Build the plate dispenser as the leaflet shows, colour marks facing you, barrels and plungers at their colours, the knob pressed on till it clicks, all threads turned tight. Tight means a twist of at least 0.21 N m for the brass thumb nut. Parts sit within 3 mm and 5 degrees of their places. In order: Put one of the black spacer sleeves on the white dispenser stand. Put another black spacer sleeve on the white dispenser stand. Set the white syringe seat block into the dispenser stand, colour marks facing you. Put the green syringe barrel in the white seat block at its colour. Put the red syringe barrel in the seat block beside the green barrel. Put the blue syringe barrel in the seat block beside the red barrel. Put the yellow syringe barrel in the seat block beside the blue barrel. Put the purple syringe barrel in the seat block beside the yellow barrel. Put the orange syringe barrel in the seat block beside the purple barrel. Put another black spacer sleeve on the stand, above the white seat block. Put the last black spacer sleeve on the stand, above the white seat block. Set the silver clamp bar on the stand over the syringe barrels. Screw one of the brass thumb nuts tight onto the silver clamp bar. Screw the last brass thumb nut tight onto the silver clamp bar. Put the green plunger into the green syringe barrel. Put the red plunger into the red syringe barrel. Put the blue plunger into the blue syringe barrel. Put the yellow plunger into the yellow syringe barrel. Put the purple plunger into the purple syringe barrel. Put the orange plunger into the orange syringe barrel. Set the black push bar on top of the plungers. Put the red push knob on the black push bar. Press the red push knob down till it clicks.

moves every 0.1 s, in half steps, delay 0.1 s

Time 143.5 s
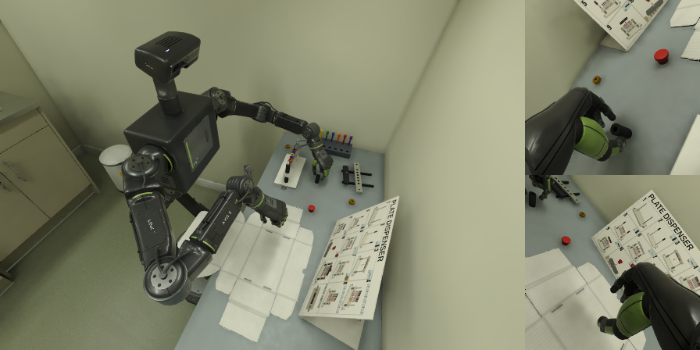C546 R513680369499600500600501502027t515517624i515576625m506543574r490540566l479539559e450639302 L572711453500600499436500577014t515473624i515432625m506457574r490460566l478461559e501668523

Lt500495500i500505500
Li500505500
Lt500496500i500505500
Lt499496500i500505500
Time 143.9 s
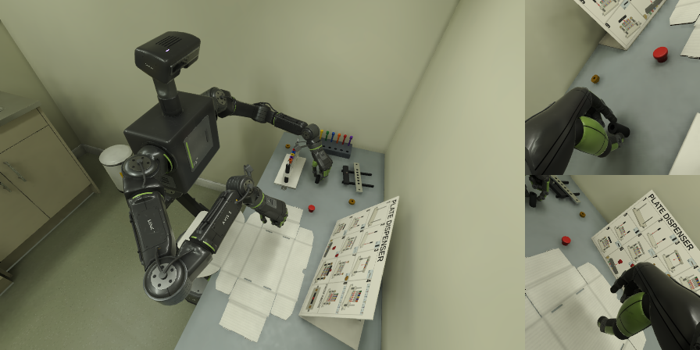C546 R513680369499600500600501502027t515517624i515576625m506543574r490540566l479539559e450639302 L572712453500600500436500577007t515469625i515437626m506457574r490460566l478461559e501668523

Lt499500500i500501500
L497496500t500495498i500505498m500500499r500500499
L497482503499502499500t501491497i501508497m500500497r500500497l501500497
L493466507499506499500
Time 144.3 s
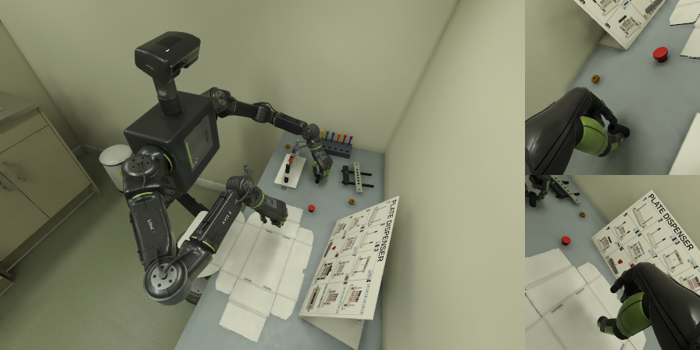C546 R513680369499600500600501502027t515517624i515576625m506543574r490540566l479539559e450639302 L572710454501600499437501577005t515468624i515438625m506457573r490459564l479461558e501667523

L483448525500512500500i501508498m500500497r500500497
L471436544500520500500m500500497r500500497l501500498
L463430561500524500500m500500497l500500498
L457430569501526501500m500500497r500500497l500500498
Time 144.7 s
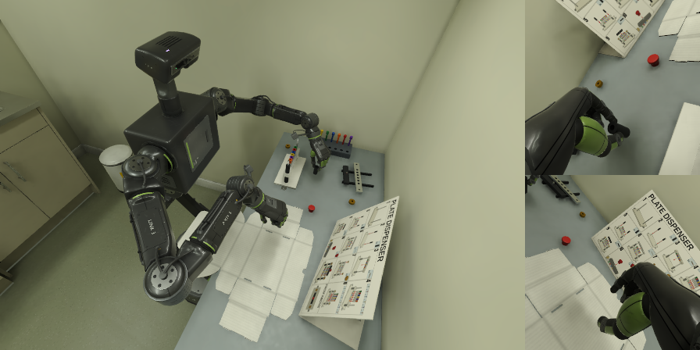C546 R513680370499600500600501502027t515517624i515576625m506543574r490540566l479539559e450639302 L567698462501600499447501585005t515468624i515439625m506456570r490460561l479460555e498659532

L455430570501526501500m500500497r500500497l500500498
L457432572499526501500
L457432572499528501500m500500497r500499497l500499498
L457432572501528501500
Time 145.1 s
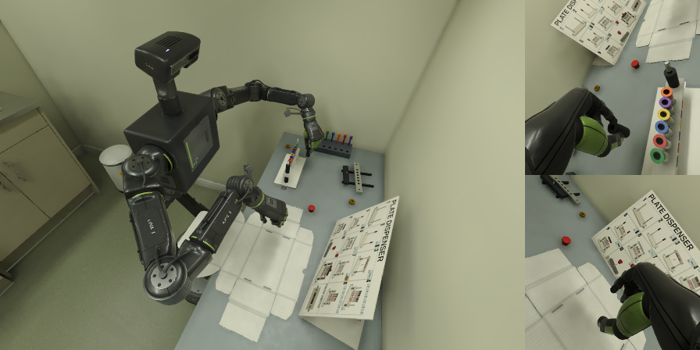C546 R513680370499600500600501502027t515517624i515576625m506543574r490540566l479539559e450639302 L556682480501600499468501595005t515468624i515439625m506456566r491459558l479460553e489644543

L458438567501524501500t502491498m500500497l500499498
L462450560499520501500
L470470545499516501500m500499498r499499499l500499499
L480490528501510501500
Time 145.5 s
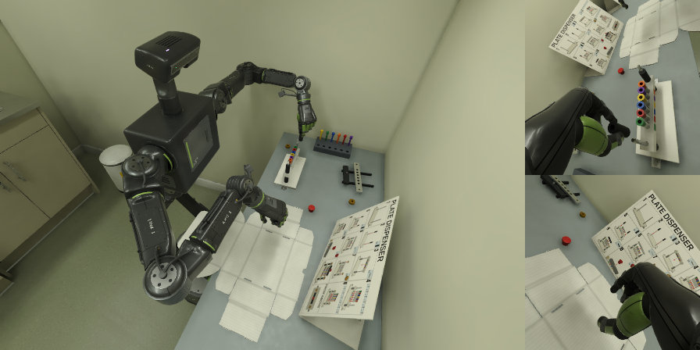C546 R513680370499600500600501502027t515517624i515576625m506543574r490540566l479539559e450639302 L550673491501600499481501598005t516467624i515438625m506456564r490459557l479459551e481625550

L489498512
L496498502500502500500
hold
hold
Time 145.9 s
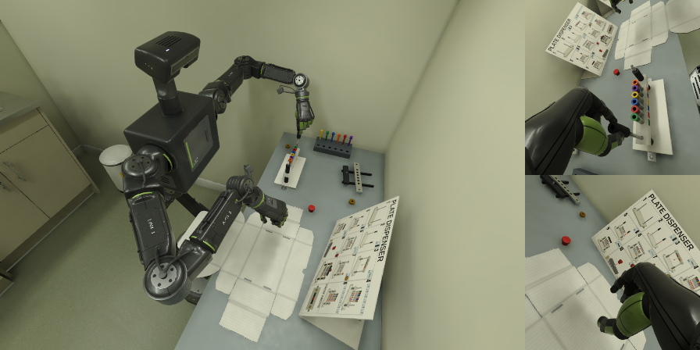C546 R513680370499600500600501502027t515517624i515576625m506543574r490540566l479539559e450639302 L549673493501600499483501599005t516467624i515438625m506455563r490458556l478458551e480622550

hold
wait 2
L496498499
hold
hold
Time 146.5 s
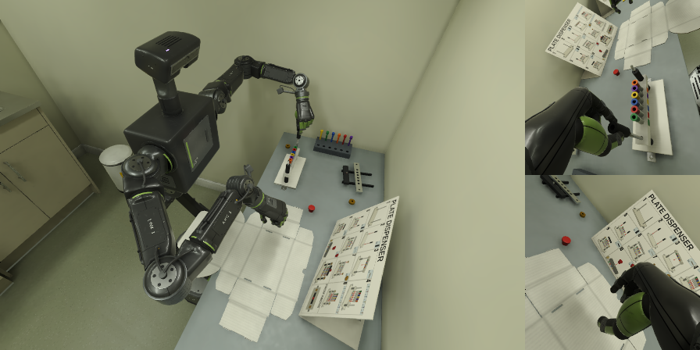C546 R513680370499600500600501502027t515517624i515576625m506543574r490540566l479539559e450639302 L548673493501600499483501599005t516467624i515438625m506455563r490458556l478458551e480622550

hold
L496500502
L496502504
L496504502499500499500
L497506500
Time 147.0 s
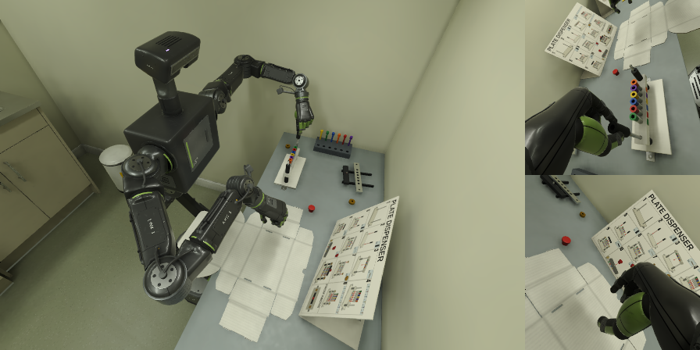C546 R513680370499600500600501502027t515517624i515576625m506543574r490540566l479539559e450639302 L548674493501600499483501599005t516467624i515438625m506455563r490458556l478458551e480620550

L497506497t500492498r500499499
L499506499
L497504500
hold
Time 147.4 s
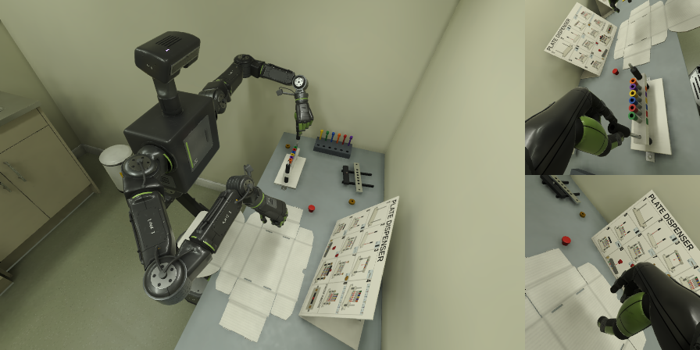C546 R513680370499600500600501502027t515517624i515576625m506543574r490540566l479539559e450639302 L548676493501600499483502599005t515468624i515438625m506455563r490457556l478458551e480620550

L497498497
hold
hold
L497512500
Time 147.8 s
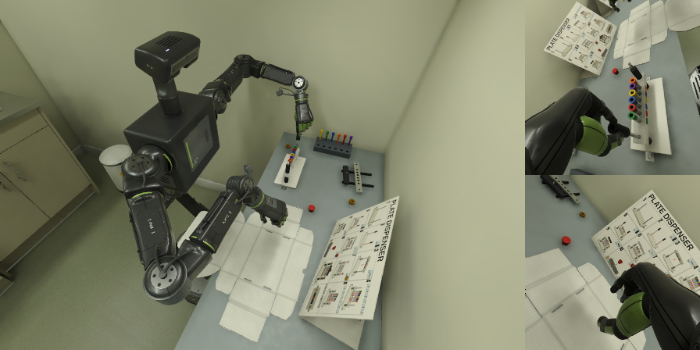C546 R513680370499600500600501502027t515517624i515576625m506543574r490540566l479539559e450639302 L548676493501600499483502599005t515468624i515438625m506455563r490457556l478458551e480620550

L497526500500500503500
L500538500498500514500
L503544500496500526500
L503552500496500529500
